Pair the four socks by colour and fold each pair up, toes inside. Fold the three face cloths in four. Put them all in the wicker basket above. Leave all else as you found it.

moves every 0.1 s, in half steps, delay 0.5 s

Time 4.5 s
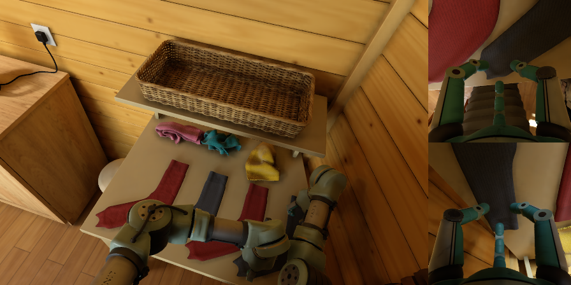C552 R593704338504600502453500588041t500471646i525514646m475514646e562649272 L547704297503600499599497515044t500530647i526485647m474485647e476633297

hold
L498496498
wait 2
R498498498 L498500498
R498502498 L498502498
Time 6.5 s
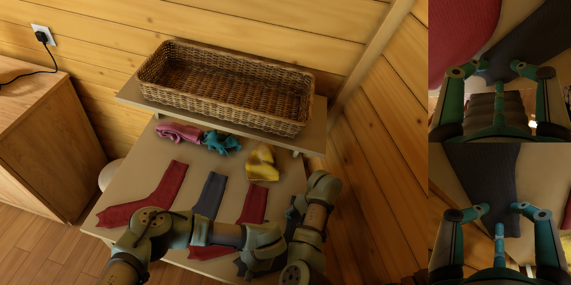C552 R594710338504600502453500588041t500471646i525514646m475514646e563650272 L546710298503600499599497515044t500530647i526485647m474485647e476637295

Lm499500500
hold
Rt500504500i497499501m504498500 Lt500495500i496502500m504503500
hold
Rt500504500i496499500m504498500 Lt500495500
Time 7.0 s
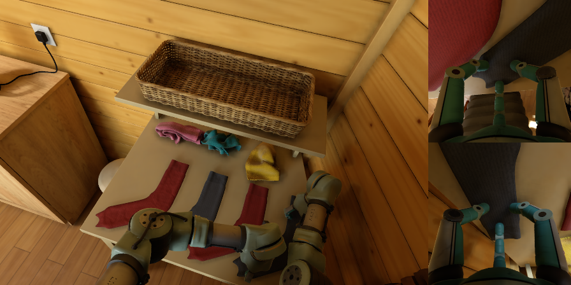C552 R593711338504600502453500588041t500471646i524513646m475514646e563649272 L546711298503600499599497515044t500530647i526485646m474485646e476638294

Rt500504500i496498500m504498500 Lt500494499i497502500m504502500
Rt500504500i496498500m504498500 Lt500494500i497502501m504502501
Rt500504500m504498500 Lt500495500i497502500m504502500
Rt500504500i497498501m504498500 Lt500495500i496502500m504502500
Rt500504500i497498501m504498500 Lt500495500i496502500m504503500
Rt500504500i497498500m504498500 Lt500495500m504502500
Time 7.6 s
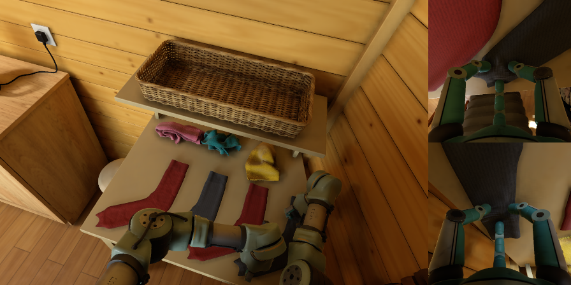C552 R593711338504600502453500588034t500475646i522512646m479512646e563649272 L546711298503600499599497515035t500525647i522487646m478487646e476638294

Rt500504500i496498500m504497500 Lt500495500i497502500m504502500
Rt500504500i496498500m504497500 Lt500495499i497502500m504502500
Rt500504500m504497500 Lt500494499i497502500m504502500
Rt500504500i496498500m505497500 Lt500495500i497502500m504502500
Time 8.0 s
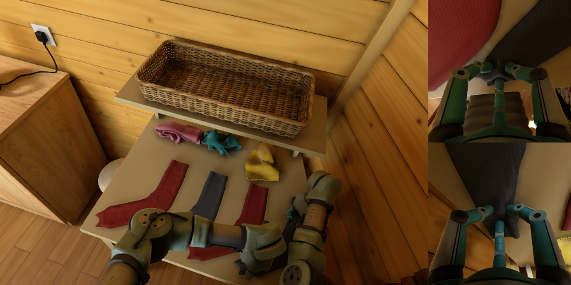C552 R594711338504600502453500588024t500479646i518510646m483510647e563649272 L547711298503600499599497515025t500519647i519489646m482490646e476638294

Rt500504500i496498500m505498500 Lt500495500i496502500m504502500
Rt500504500i496498500m505497500 Lt500495500m504503500
Rt500505500i496498500m505497499 Lt500494499i496502500m505503500
Rt500505500i495498500m506497499 Lt500499499i495503500
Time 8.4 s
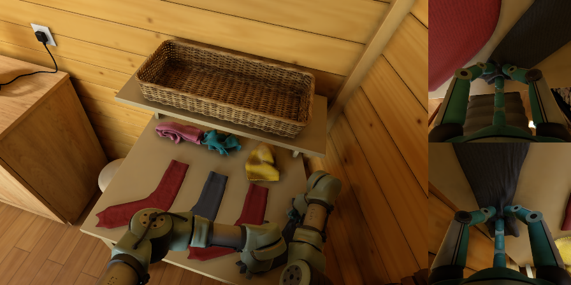C552 R594711338504600502453500588015t500484646i514507646m487507647e563649272 L547711298503600499599497514015t500514647i515491646m487492646e476638294

Rt500506500i494497500m502499499 Lm501501499
Rt500508496i491495495m510494494 Li494504499
Rt500522487i474485481m527484480 Li493503499
Rt500533476i462478463m539477462 Lt500497499i497501499m503502499
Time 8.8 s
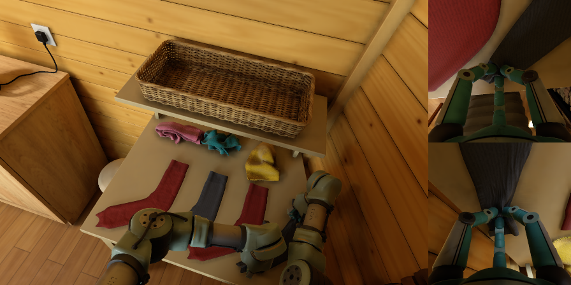C552 R594711338504600502453500588006t500488647i511506647m491505647e563649272 L547711298503600499599497514008t500510647i513492647m490494647e476638294

Rt500536472i459476457m542475455 Lt500485492i482510488m519511488
Lt500472482i469518472m533519472
L498502498t500466473i461522458m540523458
hold
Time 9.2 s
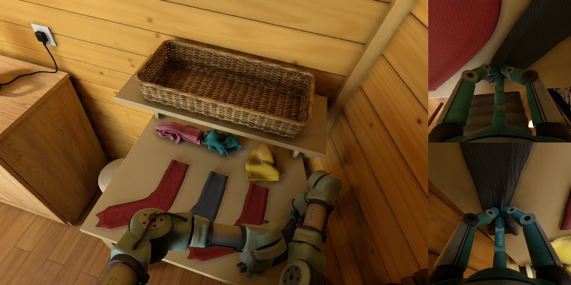C552 R593710338504600502453500588003t500491648i509505648m492505648e563649272 L547711298503600499599497515006t500510647i510495648m490494647e476637294

Lt500467474
Li462522459m539523459
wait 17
R499500496 L498498498
R499496496 L497496497
R499492496 L497490497
R499486496 L496484499
R497478497 L496478499
R497472497e506496501 L496474499
R497470497 L497472497
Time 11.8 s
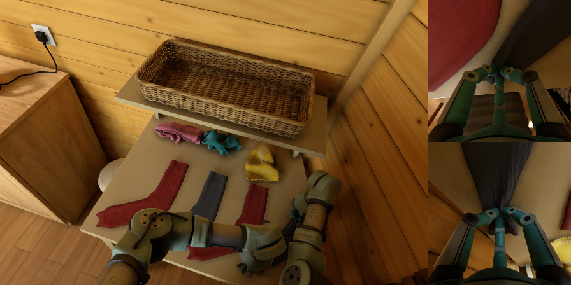C552 R594711338504600502453500588002t500491647i508505647m493505648e563649272 L547711298503600499599497515002t500508646i508495647m492495646e476638294

R497470497 L497472497
R497468497 L496470499
R495466497 L494466499
R493460496 L492460498
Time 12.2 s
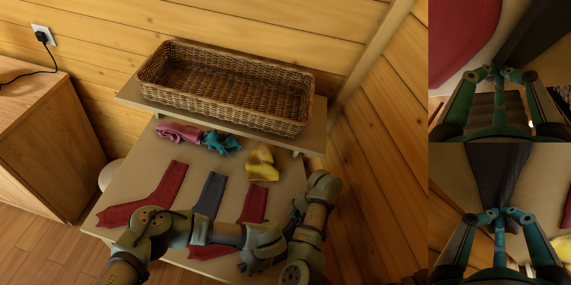C552 R593709338504600502453500588002t500491647i508505647m493505648e563650272 L546709298503600499599497515002t500508646i508495647m492495646e476636295

R489454496 L490456498
R488448497 L486452497
R487446495 L486450497
R487444495 L486446497
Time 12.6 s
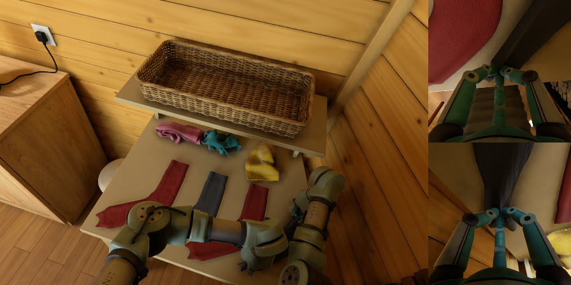C552 R593704338504600502453500588002t500491647i508505647m493505648e563649272 L546704298503600499599497515002t500508646i508495647m492495646e475634296

R487446495 L487446495
R486446497 L486448497
R486450497 L486450497
R487454495 L486456497
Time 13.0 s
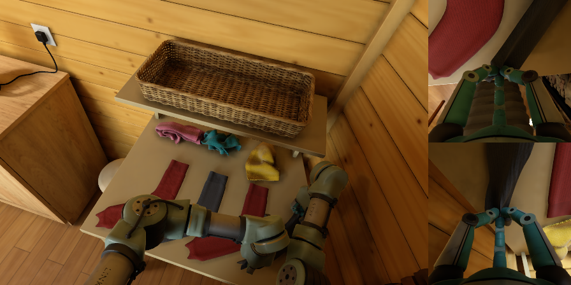C552 R592698338504600502453500588002t500491647i508505647m493505648e561649272 L545697298503600499599497515002t500508646i508495647m492495646e473630298

R489460496 L489462496
R491468496 L491470496
R495476497e505494503 L494478499
R497486495
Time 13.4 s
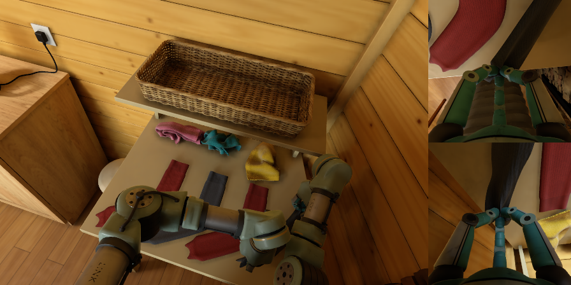C552 R590689338504600502453500588002t500491647i508505647m493505648e559647273 L543689298503600499599497515002t500508646i508495647m492495646e471625301

L497494497
L498496498
R499496496
hold
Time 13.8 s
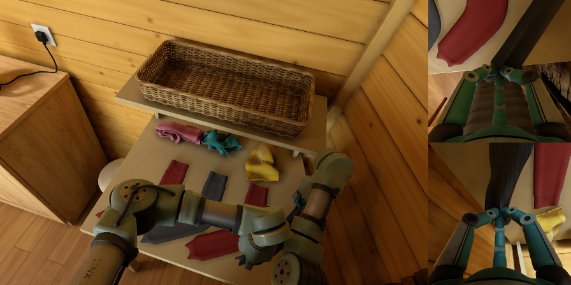C552 R588683338504600502453500588002t500491647i508505647m493505648e558645275 L541683298503600499599497515002t500508646i508495647m492495646e470620303

hold
hold
hold
L499498496
hold
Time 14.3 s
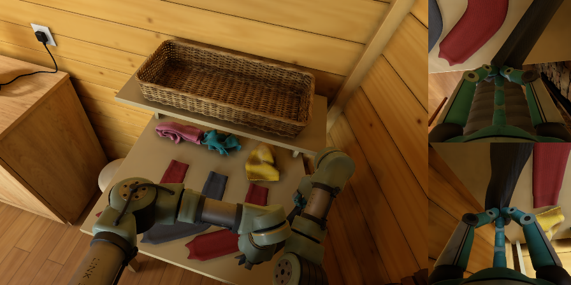C552 R588683338504600502453500588002t500491647i508505647m493505648e558645275 L541682298503600499599497515002t500508646i508495647m492495646e469619303

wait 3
L498498498 B501506500
B502517500
B504531500
L487498501 B505543500
B507553501
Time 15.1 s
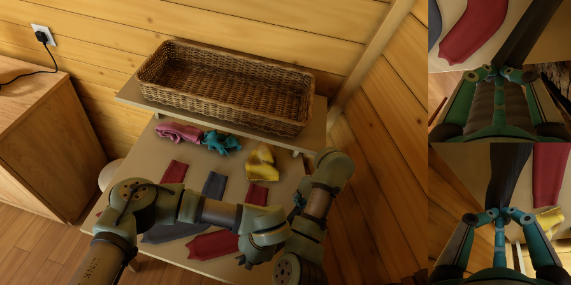C552 R588683338504600502453500588002t500491647i508505647m493505648e558645275 L541682298503600499599497515002t500508646i508495647m492495646e469620303

B507560501
B508565501
B508566500
B508564500
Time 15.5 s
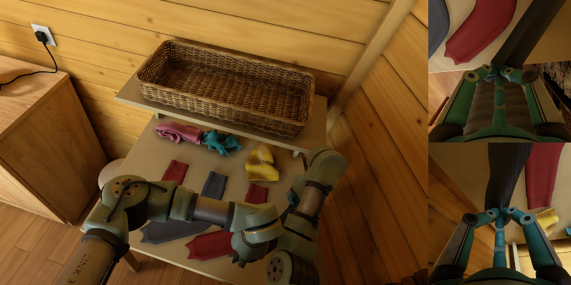C552 R581683340503600502453500588002t500491647i508505647m493505648e552645277 L534682300502600499599498514002t500508646i508495647m492495646e463620305

B507559500
B506551501
B505541501
B504530500
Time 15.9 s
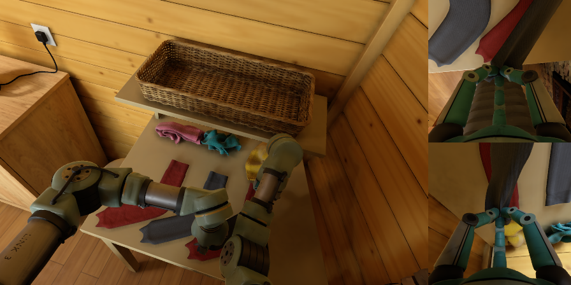C552 R555682348504600502452500588002t500491647i508505647m493505648e529645284 L508683307503600499599497515002t500508646i508495647m492495646e440620311

B502517500
hold
hold
hold
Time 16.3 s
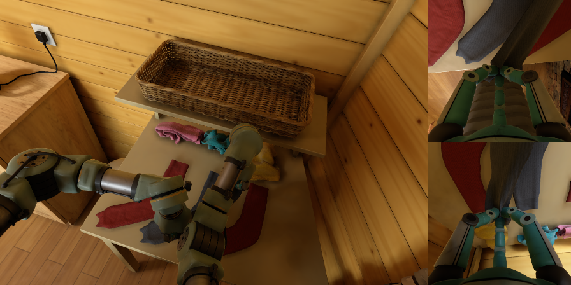C552 R531682355505600502452500588002t500491647i508505647m493505648e505645290 L484683314504600499599497515002t500508646i508495647m492495646e416620318

hold
hold
hold
hold
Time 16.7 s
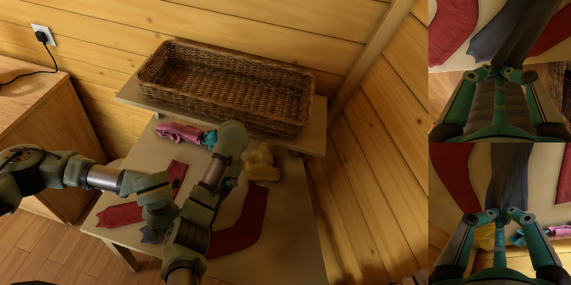C552 R526683356504600502452500588002t500491647i508505647m493505648e497645293 L479683316503600499599497515002t500508646i508495647m492495646e408620321

hold
hold
hold
hold
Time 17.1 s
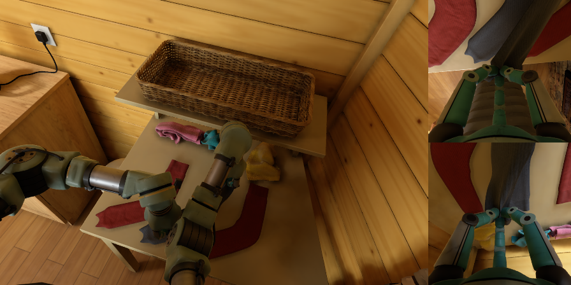C552 R526683356504600502452500588002t500491647i508505647m493505648e497645293 L480683316503600499599497515002t500508646i508495647m492495646e408620321

hold
hold
R498498498 L498500500
R497500497 L498502500
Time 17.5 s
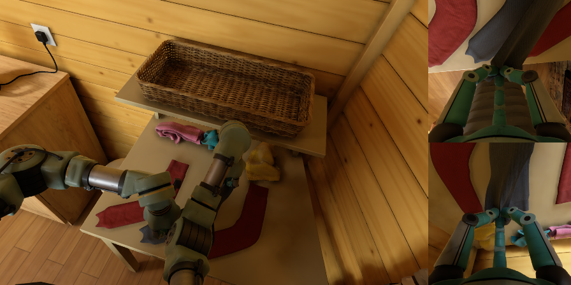C552 R526683356504600502452500588002t500491647i508505647m493505648e497645293 L479683316503600499599497515002t500508646i508495647m492495646e408620321

R496504499 L496506501
R494508501 L493510503
R491514502 L491514504
R491516504 L490520506
R491520504 L488522508
R490522506 L488526508
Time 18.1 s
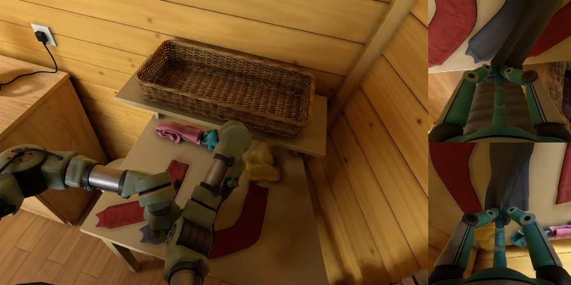C552 R526683356504600502452500588002t500491647i508505647m493505648e497645293 L479683316503600499599497515002t500508646i508495647m492495646e408620321

R489526506 L488526508
R489526506 L488528508
R487526505 L486528507
R487526505 L487528505
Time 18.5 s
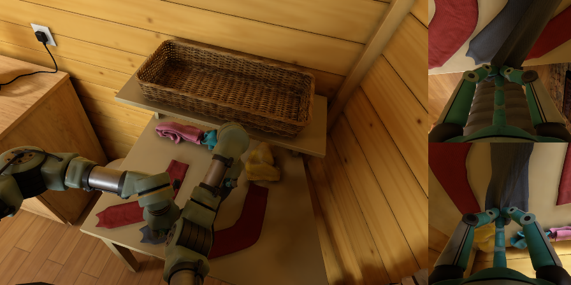C552 R525685357504600502452500588002t500491647i508505647m493505648e497646293 L478685317503600499599497515002t500508646i508495647m492495646e407621320

R487524505 L487526505
R489524504 L487526505
R489524502 L487524503
R487524501 L487526501
